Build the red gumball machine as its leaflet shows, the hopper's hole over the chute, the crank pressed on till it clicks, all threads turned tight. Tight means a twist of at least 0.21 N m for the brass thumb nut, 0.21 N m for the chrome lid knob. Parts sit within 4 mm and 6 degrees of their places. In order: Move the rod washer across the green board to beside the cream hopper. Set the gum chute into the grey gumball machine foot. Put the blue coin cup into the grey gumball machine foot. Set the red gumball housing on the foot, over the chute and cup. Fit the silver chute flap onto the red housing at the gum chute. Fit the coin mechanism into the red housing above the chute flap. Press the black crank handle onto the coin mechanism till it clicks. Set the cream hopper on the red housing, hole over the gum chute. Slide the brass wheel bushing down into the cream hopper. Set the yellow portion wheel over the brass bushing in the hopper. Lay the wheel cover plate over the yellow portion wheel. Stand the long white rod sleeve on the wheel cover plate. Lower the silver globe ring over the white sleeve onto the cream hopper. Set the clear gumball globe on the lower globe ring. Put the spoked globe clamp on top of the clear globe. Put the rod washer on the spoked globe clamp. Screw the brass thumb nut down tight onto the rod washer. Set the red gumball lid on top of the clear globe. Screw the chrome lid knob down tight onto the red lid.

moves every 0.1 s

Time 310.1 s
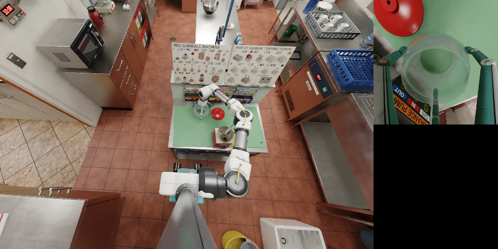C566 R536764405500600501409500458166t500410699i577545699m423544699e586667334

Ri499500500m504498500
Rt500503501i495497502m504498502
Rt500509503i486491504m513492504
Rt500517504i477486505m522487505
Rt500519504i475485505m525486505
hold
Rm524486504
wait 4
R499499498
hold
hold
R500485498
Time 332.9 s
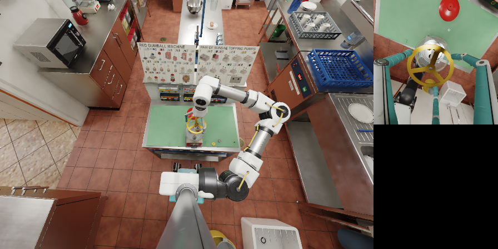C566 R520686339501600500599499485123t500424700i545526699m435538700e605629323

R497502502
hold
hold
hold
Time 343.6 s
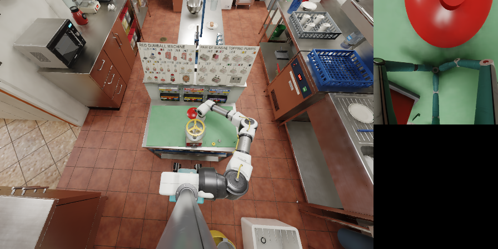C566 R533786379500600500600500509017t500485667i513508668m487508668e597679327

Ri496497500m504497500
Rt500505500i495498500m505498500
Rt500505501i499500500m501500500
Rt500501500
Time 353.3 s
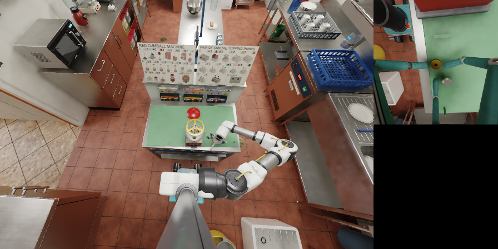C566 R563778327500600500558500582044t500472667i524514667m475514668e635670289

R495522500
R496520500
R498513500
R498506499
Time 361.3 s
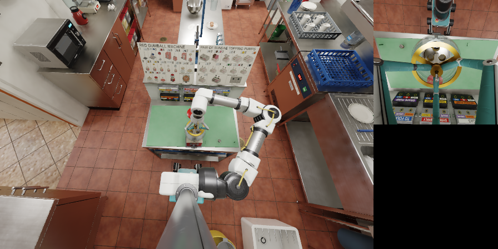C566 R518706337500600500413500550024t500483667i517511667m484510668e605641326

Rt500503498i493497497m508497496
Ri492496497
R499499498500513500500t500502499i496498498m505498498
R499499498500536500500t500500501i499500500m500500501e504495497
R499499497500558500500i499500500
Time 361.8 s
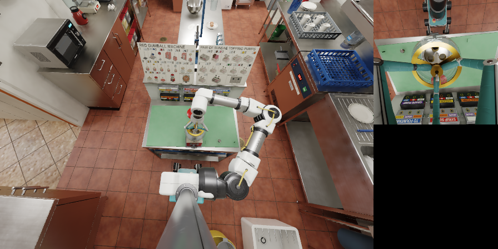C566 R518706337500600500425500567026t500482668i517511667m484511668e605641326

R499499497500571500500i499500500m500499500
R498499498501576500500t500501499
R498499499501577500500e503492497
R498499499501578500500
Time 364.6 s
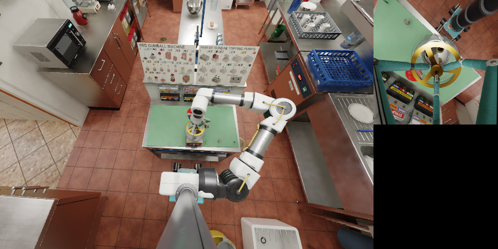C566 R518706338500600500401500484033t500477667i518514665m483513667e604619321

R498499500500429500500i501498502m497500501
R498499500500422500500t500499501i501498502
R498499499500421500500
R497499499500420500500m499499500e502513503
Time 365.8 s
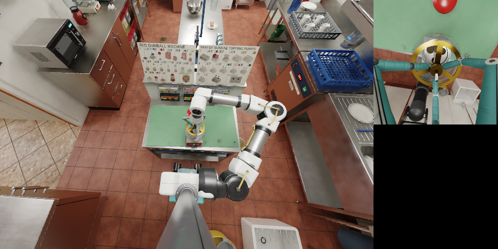C566 R517705337501600499597499475035t500476668i520512668m479512667e603631325

R499499498500420500500
R500499498500420500500
R500499498500420500500e505511499
R500499498500420500500
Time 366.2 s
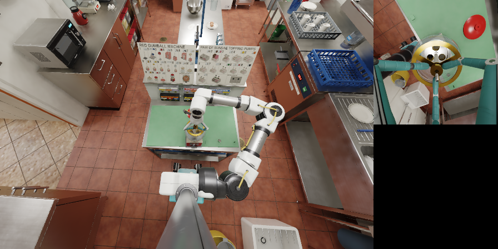C566 R517705337501600500580499560035t500476668i520512668m479512667e604635326

R500499499500420500500
R500499499500420500500e505509498
R500499499499420500500
R500499499499420500500
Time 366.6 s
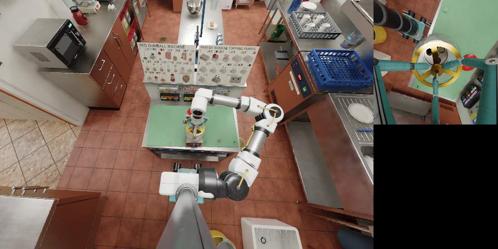C566 R517705337500600500503500600035t500476668i520512668m479512667e604637326

R500499499499420500500e506509498
R500499500500420500500t500505500i496497500m504498500
R499499500500420500500
R499500500500433500500t500505500i496498500m504498500
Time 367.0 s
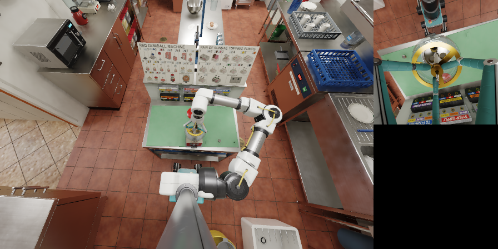C566 R518706337500600500424500565028t500481667i518511668m482510668e605640326

R499500500500457500500t500500499i498498498m501499499
R499499499500479500500t500502497i495496496m504498497
Rt500504496i493495495m507497496
Ri492495495m507497496
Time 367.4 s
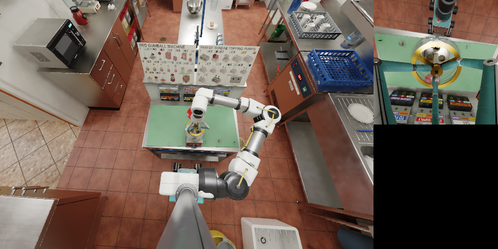C566 R518706337500600500410500543025t500483665i517511667m483509666e605642326

Ri493495496
R499499498500504500500t500502499
R499499498500525500500e504495497
R499499497500548500500
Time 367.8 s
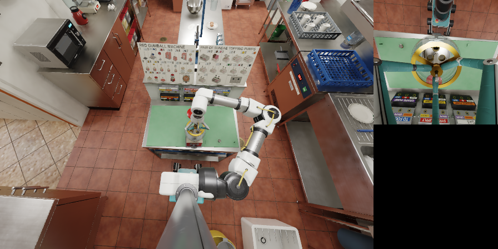C566 R518706337500600500416500554024t500483664i518510667m484509666e605642326

R499498497501567500500
R499498497501575500500i492497496
R498499497501579500500e503492497
R498499497500580500500m505496497
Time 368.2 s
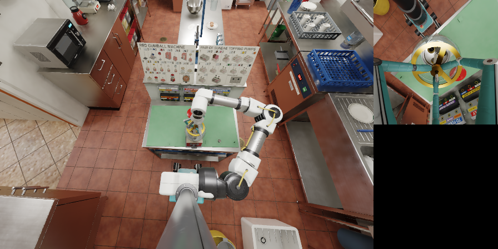C566 R518706337500600500482500598024t500483664i518510666m484510666e605639326

R498499498500580500500
R498499498500580500500e502491497
R498498498501579499500i491498496
R498498498501579499500
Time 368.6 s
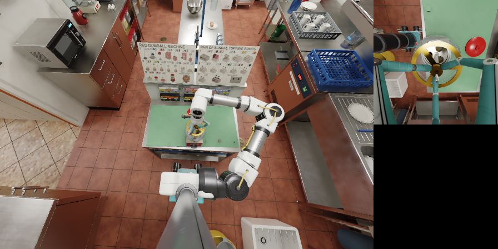C566 R517706337501600500564500577024t500483664i518510666m484509666e604636326

R498498499501580500500
R498498499501580500500e502490497
R498499499501580500500
R498499500500579500500
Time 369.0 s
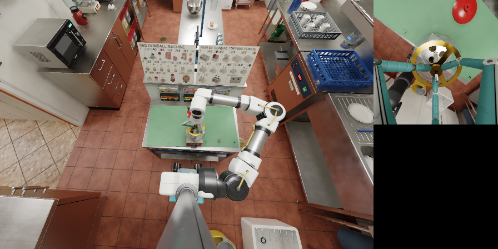C566 R517706337501600500600499498024t500483665i517510666m484508666e604633325

R498499500500579500500i492498497e502490496
R499499500500579500500
R499499500501579500500
R499499500501579499500
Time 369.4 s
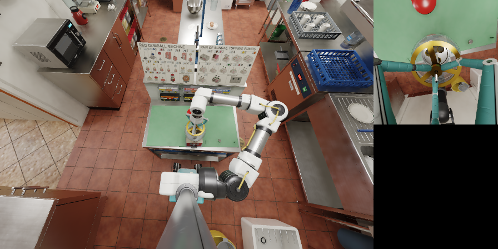C566 R517706337500600499562499422024t500482665i517510666m483508666e604630325

R500499500500579499500e503488495
R500499500500579500500
R500499500500579500500
R500499499501579500500m506497497
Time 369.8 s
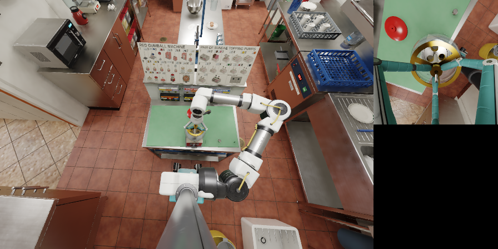C566 R517706338500600499479499402024t500483665i516510666m483508666e604626324

R501499499500579500500e504487493
R501499499500579500500
R501499499500579500500
R501499498500576499500i495498498m505497498
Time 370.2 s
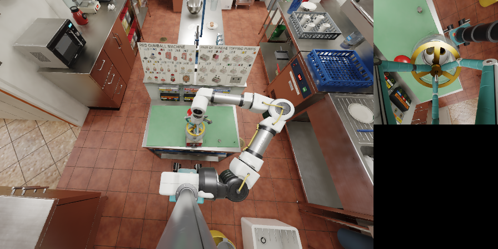C566 R518706338499600500411499454024t500483665i516511667m483509666e604621322

R500499498500560500500t500501500i498499499m502499499
R500499498500537500500t500499500i501500500m499500500
R499499499500497500500t500498500m499500500
R499499499500461500500t500497500i501501500m498501500e503508501
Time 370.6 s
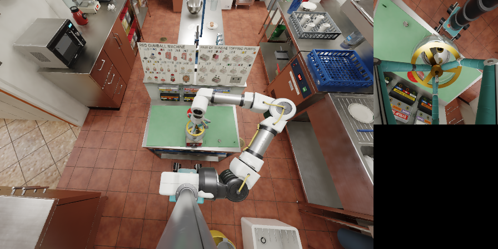C566 R518706338500600500401500485028t500481665i518511667m481509666e604619322

R498499500500435500500i501501500
R497499500500424500500
R498499499500421500500e502514503
R497499499500420500500t500499501i501500500m499501500
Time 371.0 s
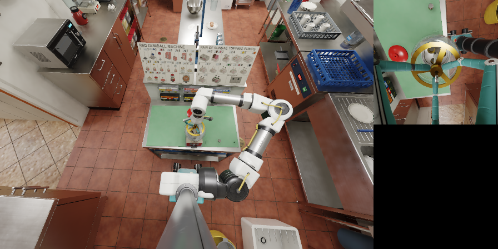C566 R517706338500600499444499417030t500480665i519512667m480510666e604623323

R497499498500420500500t500498502i502500500m499501501
R497499498500420500500e502513503
R497499498500420500500t500498501
R498499498500420500500m500501500
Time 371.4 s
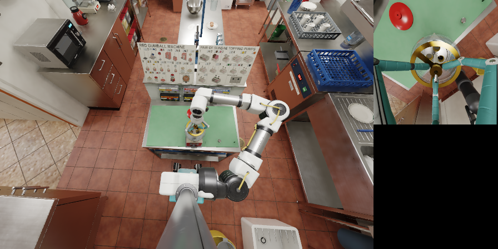C566 R517706338500600499519499402034t500478667i520512667m479511667e604627324

R497499498500420500500e502512502
R498499498500420500500
R498499498500420500500
R499499497500420500500e503510500
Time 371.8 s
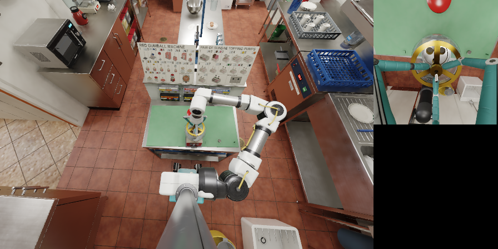C566 R517706337501600500593499463034t500477667i520512667m479512667e603631325

R499499497500420500500
R499499497500420500500
R500499498500419500500
R500499498500419500500e504511499
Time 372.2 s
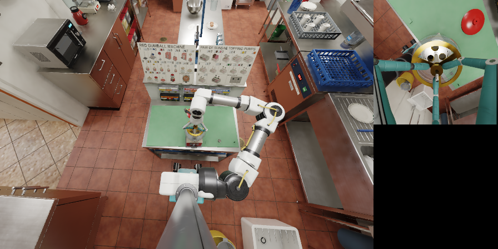C566 R517706337501600500587499550034t500477667i520512667m479512667e604634326

R500500499500420500500
R500499499500420500500
R500499499499420500500e506509498
R500499499499420500500
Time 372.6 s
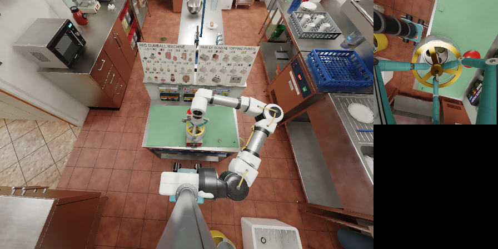C566 R517706337500600500515500599034t500477667i520512667m479512667e604638326

R500499500500420500500
R500499500500420500500t500502500i498499500m502499500
R500499500500420500500t500504500i496497500m504498500e505508498
R499499500500424500500m504498500
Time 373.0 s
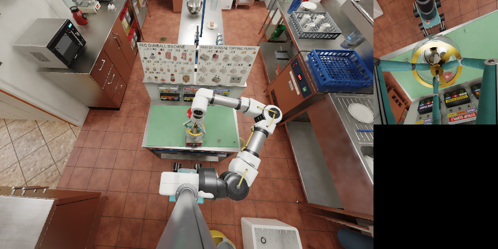C566 R518706337500600500441500581030t500479667i519511667m481511667e605641326

R499499500500445500500t500499500i500499500m500499500
R499499499500469500500t500501499i497498498m502499498
Rt500504497i494496496m506497496
R499499498t500506497i492494495m507496496
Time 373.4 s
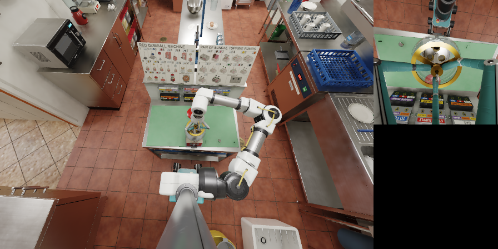C566 R518706337499600500410500544026t500483665i518512667m483509666e605641326

hold
Rt500504499i492494496m508496497
R500499498500513500500m508497497
R500499497500536500500
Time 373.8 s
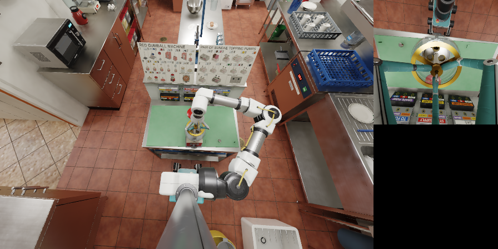C566 R518706337500600500413500549024t500483665i518511667m484509666e605642326

R499499497501559500500e503493497
R499499497501572499500i491496496
R498499497501578499500m507495497
R498499497500579500500i490496496
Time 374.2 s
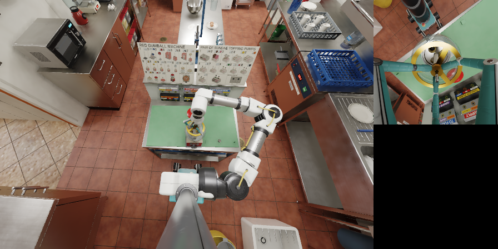C566 R518706337501600500471500596024t500483665i518510667m484509666e605639326

R498499497500580500500e503491497
R498499498501579500500
R497499498501579500500
R497499498501579500500
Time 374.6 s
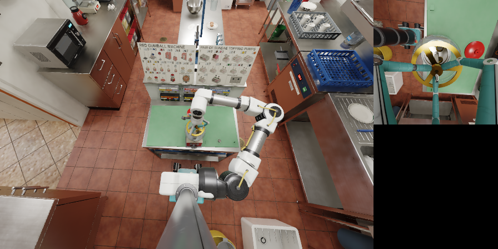C566 R517706337501600500556499583024t500483665i518510667m484509666e604637326

R497499499500579500500e500492498
R497499499500579500500
R497499500500579499500i490497496
R498499500501579499500e502490497
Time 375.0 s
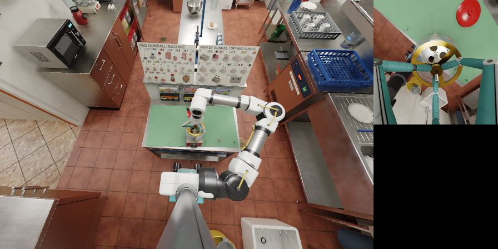C566 R517706337501600499600499509024t500483665i518510667m484509666e604634326

R498499500501579499500
R499499500501579500500
R499499500500579500500e504490495
R500499501500579500500
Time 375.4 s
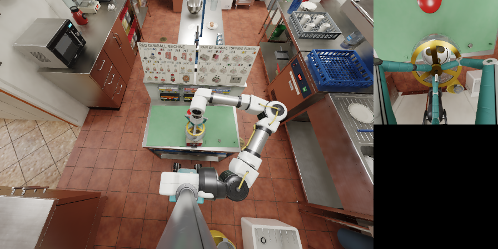C566 R517706337500600499570499429024t500483665i517510667m484508667e604631325

R500499501500578500500
R500499500500578500500
R501499500500579500500e503489494
R501499500500579499500
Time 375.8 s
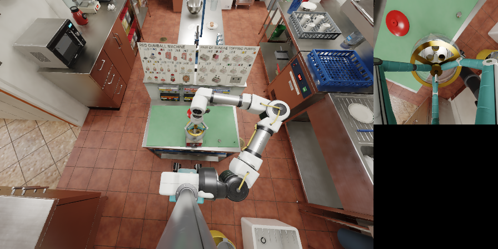C566 R517706338500600499502499400024t500483665i517510667m483508667e604627324

R501499499500579499500i491498496m508497496
R501499499500579499500
R501499498500579500500e503487493
R501499498501579500500
